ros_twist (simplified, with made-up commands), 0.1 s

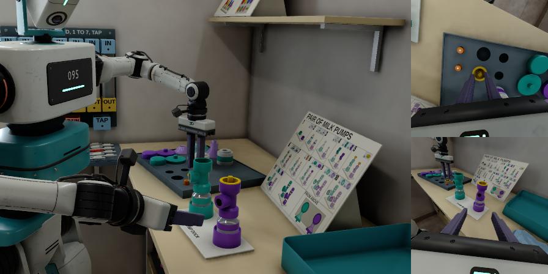R 476 -156 149, 31 86 -41, 94 -34 0, 73. L 347 432 60, 0 0 -100, -88 48 0, 29. Base. Camera 714 -959 529, -23 94 -25, 97 24 3

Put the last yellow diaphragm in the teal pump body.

right_twist: {linear: {x: 0.000, y: 0.000, z: 0.000}, angular: {x: 0.00, y: 0.00, z: 0.00}}
right_gripper: {position: 0.073}
left_twist: {linear: {x: 0.000, y: -0.002, z: -0.060}, angular: {x: 0.00, y: 0.00, z: 0.00}}
left_gripper: {position: 0.029}
cmd_vel: {linear: {x: 0.000, y: 0.000}, angular: {z: 0.00}}
